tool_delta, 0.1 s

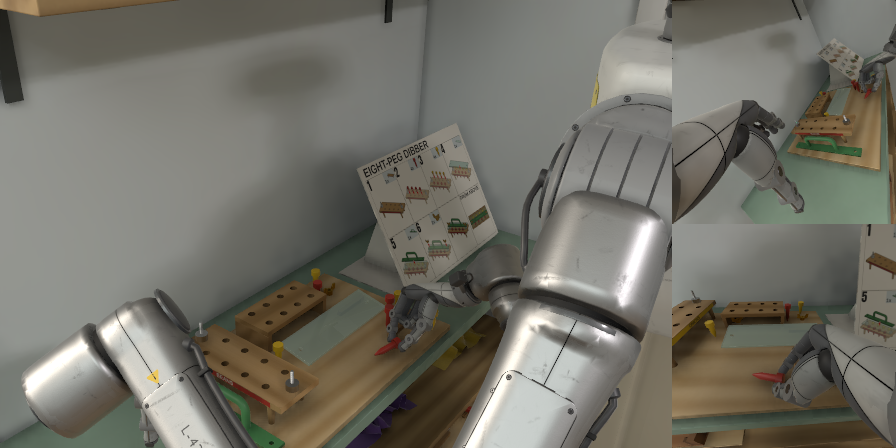R 128 720 1004, -46 84 -29, -53 0 85, 6, tips 16 34 134, 17 65 135, 7 48 79, -11 44 70. L -205 540 644, 6 93 35, 12 34 -93, 104, tips 9 10 133, 25 -112 135, 7 -113 135, -11 -113 131. Camera 759, 1 44 90, 100 -2 0

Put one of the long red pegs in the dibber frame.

R523503486499495495494t500505499i500496499m500500497r500500497 L500500500500500500500
